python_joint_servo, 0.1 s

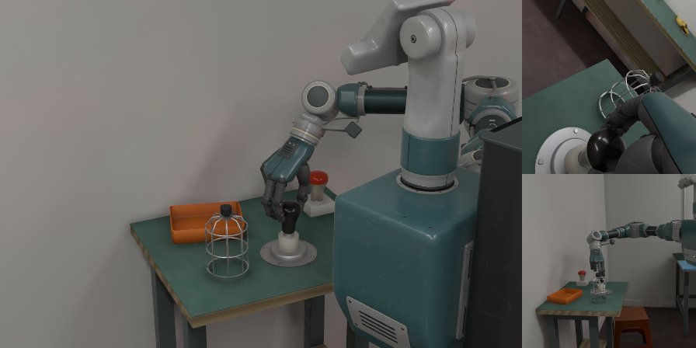R joints 94 61 -98 93 125 -68 -67, 514 -200 97, 1 0 -100, -1 100 0, 40, tips 17 19 124, 24 74 125, 6 74 125, -10 42 56, -22 41 51. Torso joints 533. Camera -569 863 862, 67 -62 -41, -68 -73 -1
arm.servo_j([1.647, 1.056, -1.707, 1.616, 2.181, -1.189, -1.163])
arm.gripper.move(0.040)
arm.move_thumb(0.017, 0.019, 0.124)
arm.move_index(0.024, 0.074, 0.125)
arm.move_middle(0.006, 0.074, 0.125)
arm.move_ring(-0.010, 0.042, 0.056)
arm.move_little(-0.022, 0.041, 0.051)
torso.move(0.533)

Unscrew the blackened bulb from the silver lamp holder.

arm.servo_j([1.601, 0.903, -1.650, 1.421, 2.238, -1.520, -1.587])
arm.gripper.move(0.025)
arm.move_thumb(0.015, 0.036, 0.120)
arm.move_index(0.023, 0.066, 0.124)
arm.move_middle(0.006, 0.066, 0.123)
arm.move_ring(-0.010, 0.043, 0.055)
arm.move_little(-0.022, 0.042, 0.051)
